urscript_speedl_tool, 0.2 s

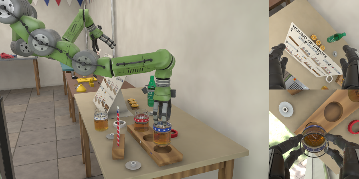R 112 376 927, 0 100 0, 33 0 94, 48, tips 19 -31 146, 18 33 146, -18 32 146, -18 -32 146. L -208 128 1620, 44 85 29, 83 -26 -49, 126, tips 18 74 147, 18 -74 147, -18 -74 147, -18 74 147. Base. Camera 543, 0 25 97, 100 1 0

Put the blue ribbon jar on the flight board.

speedl(in_tool([-0.005, -0.015, 0.050, -0.01, 0.00, 0.03]), a=5) # right
rq_move(187) # right
set_thumb([0.000, 0.000, 0.000]) # right
set_index([0.000, 0.000, 0.000]) # right
set_middle([0.000, 0.000, 0.000]) # right
set_ring([0.000, 0.000, 0.000]) # right
speedl(in_tool([0.000, 0.000, 0.000, 0.00, 0.00, 0.00]), a=5) # left
rq_move(0) # left
set_thumb([0.000, 0.000, 0.000]) # left
set_index([0.000, 0.000, 0.000]) # left
set_middle([0.000, 0.000, 0.000]) # left
set_ring([0.000, 0.000, 0.000]) # left
set_base([0.000, 0.000, 0.00])
